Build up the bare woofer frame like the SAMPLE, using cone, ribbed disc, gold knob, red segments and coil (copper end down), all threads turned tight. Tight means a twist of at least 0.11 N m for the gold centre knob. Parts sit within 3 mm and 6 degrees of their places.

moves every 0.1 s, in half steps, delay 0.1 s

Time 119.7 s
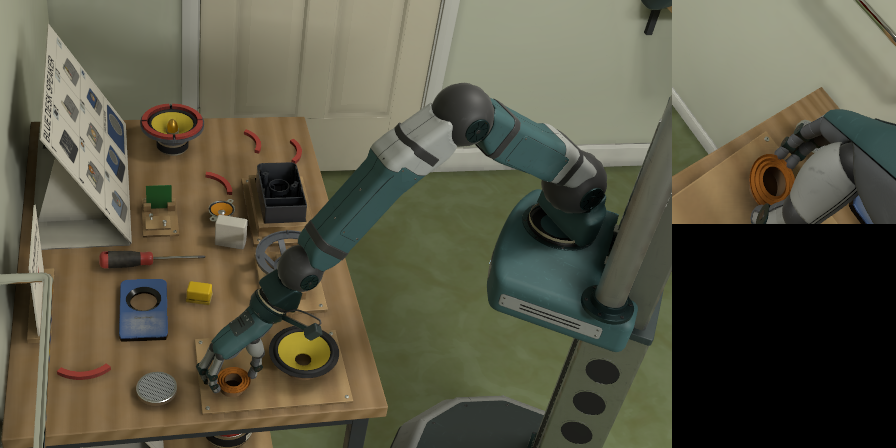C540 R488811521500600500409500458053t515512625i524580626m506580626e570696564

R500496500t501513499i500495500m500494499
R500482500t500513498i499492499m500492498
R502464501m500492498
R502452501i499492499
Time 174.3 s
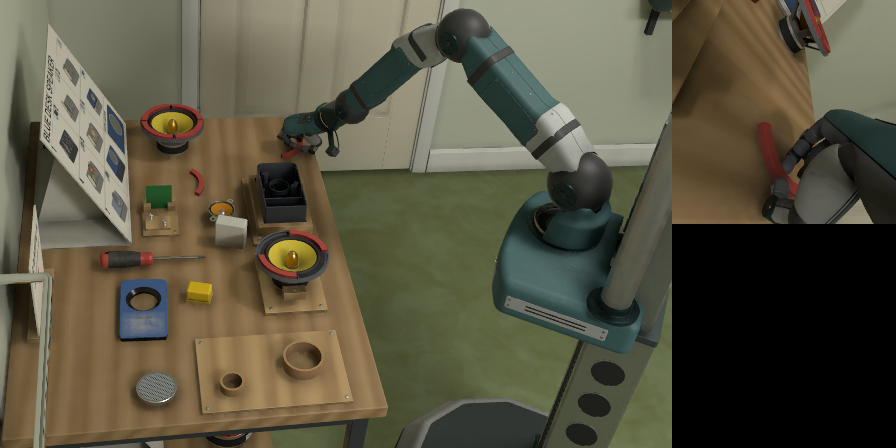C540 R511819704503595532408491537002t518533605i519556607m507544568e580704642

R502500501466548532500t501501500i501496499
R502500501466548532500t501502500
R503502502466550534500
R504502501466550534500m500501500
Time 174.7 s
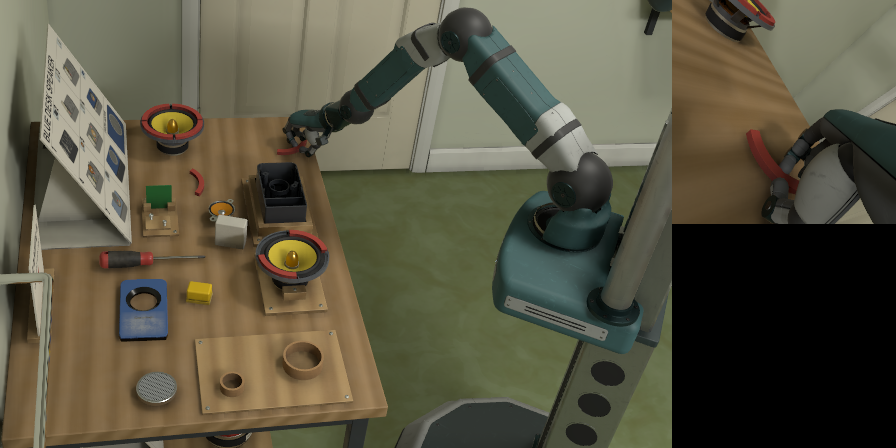C540 R511819704487599508431485570001t518533606i519556608m507544566e581704643

R504504501467548533500t500500499i500497498
R503504500467546533500m500500501
R503504500468544531500t500499500
R504504498475536526500i501498499m500499502
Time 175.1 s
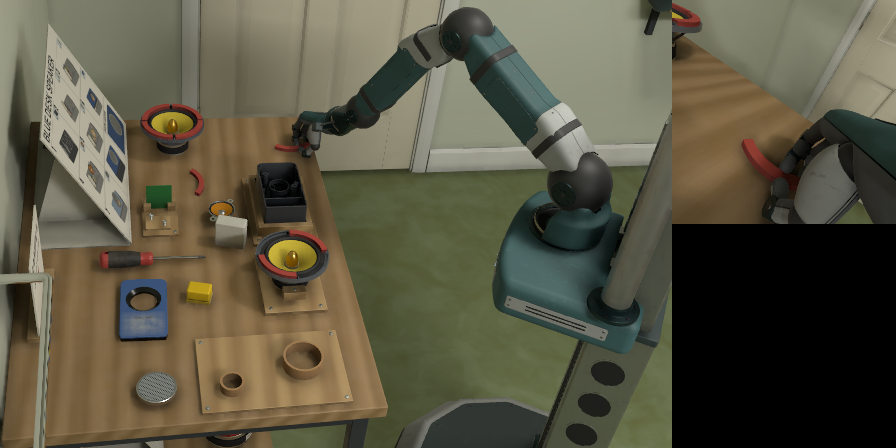C540 R511819703463593493463492593002t518533606i519556608m507544567e582704644

R504504498481526518500
R500502500490514510500t500501500i501497499
R500502500
hold
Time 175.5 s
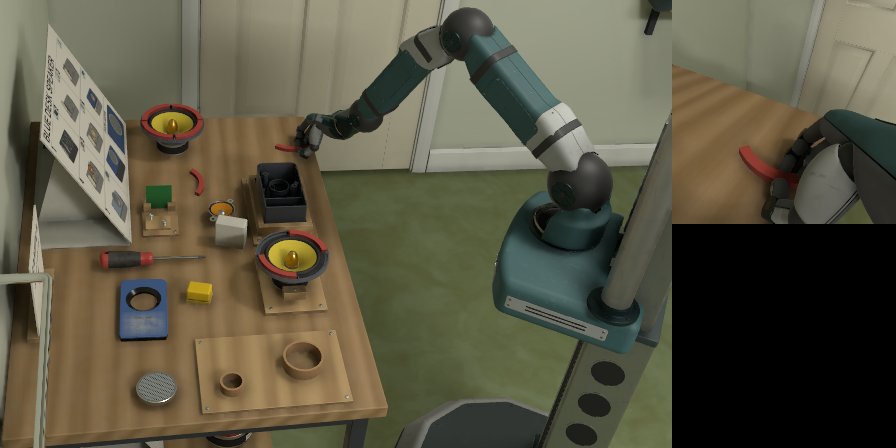C540 R511820703451587490479500598002t518533606i519555608m507543568e582704645

R500502500500500500500
Rt499500500i500498499
R500502500499502502500t500499500i500499499m500500501
R500502500500506507500m500500502
R500502500497510513500
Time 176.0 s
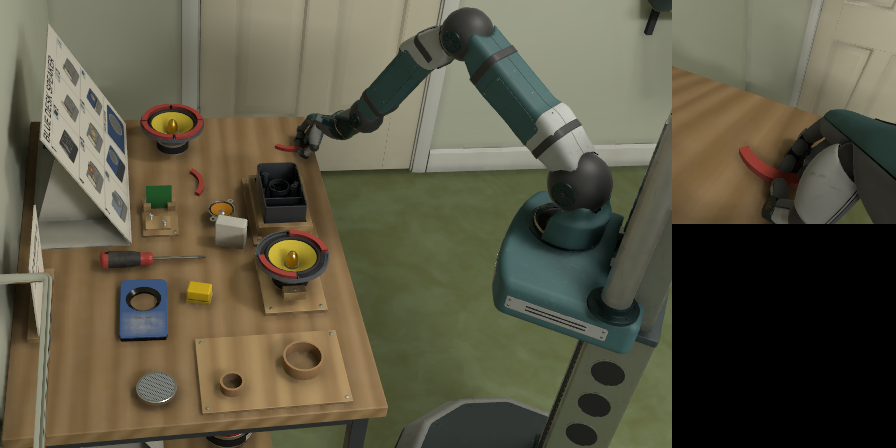C540 R511820703450586490481500598002t518533606i519556608m507543569e582704645

R501502498498512516500t500501500i500498499
R501502498497508513500t500503499i500497498m500501500
R500490500501498498500m500501498
R500472500503490487500i500496498
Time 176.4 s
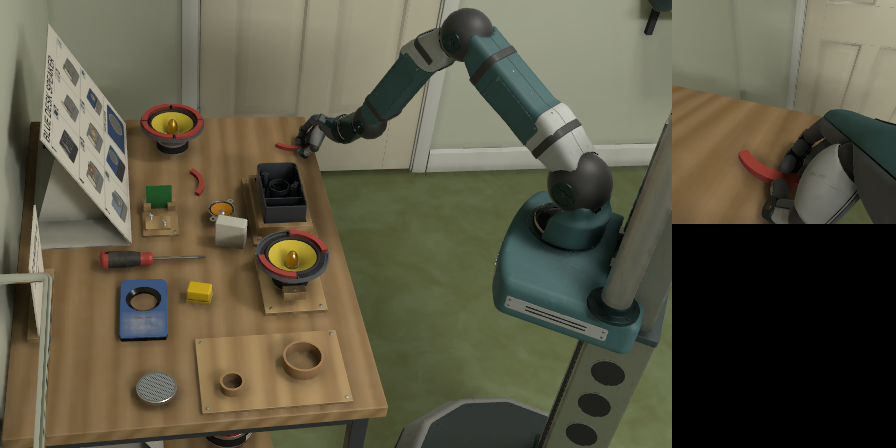C540 R510819703442581492487500599002t518533606i519556607m507544569e582705645

R498448499502488484500t500501500i501497499m500500498
R500432497501492488500
R500414490501494496500t499500500m500500501
R501406476500496497500i500498499m500500502
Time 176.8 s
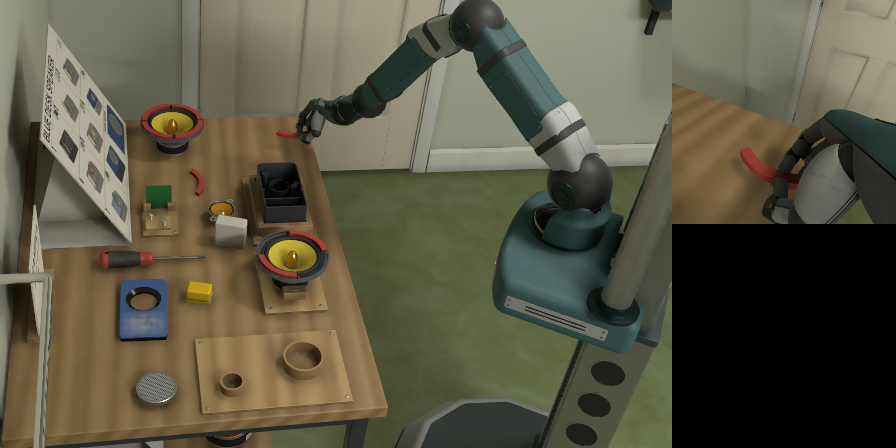C540 R511808703450586490480500598002t518533607i519556608m507544567e585697642

R504426440500492500500t500499499m500500503
R508460405500488500500
R510486389500486500500m499500502
R508496385500484500500m499500502
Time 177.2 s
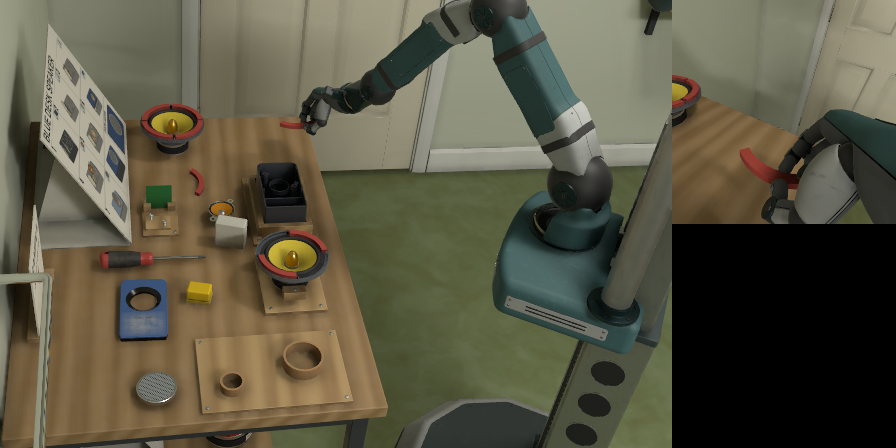C540 R512794688451586487474499596003t518532606i519555608m507544570e591684632

R509502383500484500500t500502500i500498499m500500501
R509502380500482500500m500500499
R509502380500482500500t500502499m500500498
R509502380498480499500t500501499
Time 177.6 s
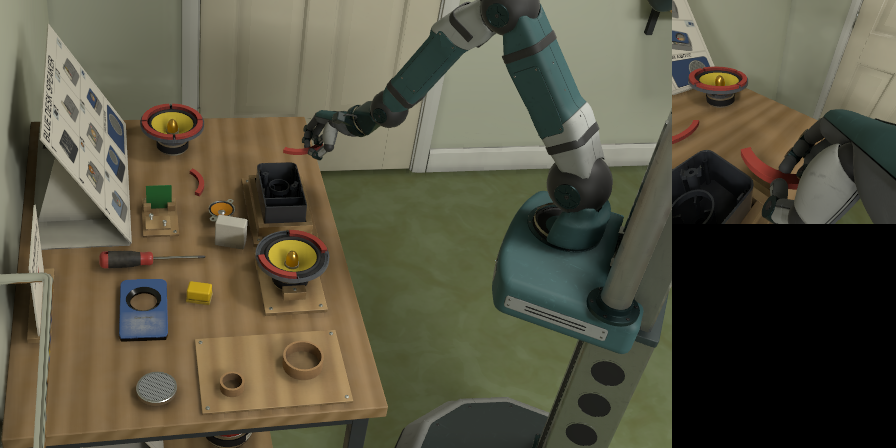C540 R515794664453586482462499592002t518533607i519556608m506544570e593677622

R506500381498478499500t500500499
R507500379500478500500
R507502379499476502500i500498499m500500501
R507502379499476502500m500500502
